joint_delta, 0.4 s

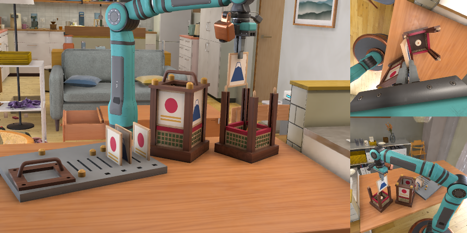R joints -31 -7 91 0 96 104, 500 270 363, 0 1 -100, 95 30 0, 5. Camera 1846 -696 519, -86 45 -24, 46 89 3

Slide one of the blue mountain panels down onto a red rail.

R500498515500487500499
